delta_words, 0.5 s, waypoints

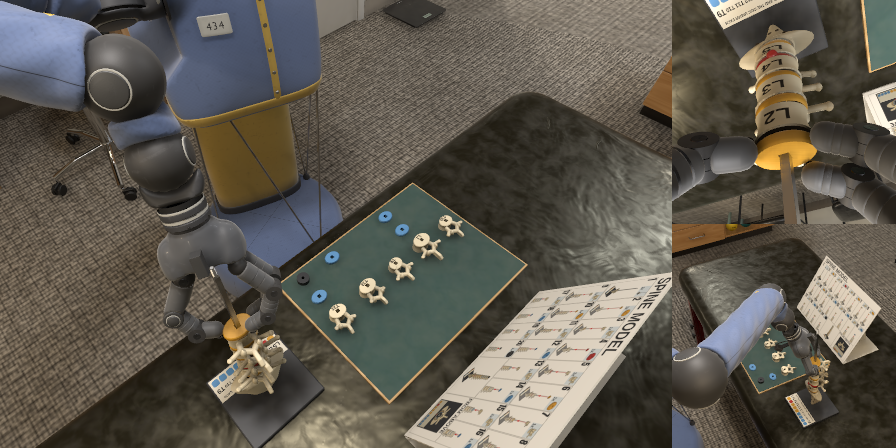R -156 609 283, 22 89 -39, 95 -11 29, 32, tips 0 -30 159, 15 26 160, -15 24 159. Base. Camera 1551, -2 79 61, 100 3 0

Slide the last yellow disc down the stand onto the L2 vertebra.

R right 1 down 2 near 1 tipaway 0 open 25t500488508i500514510m500515509 B500500500
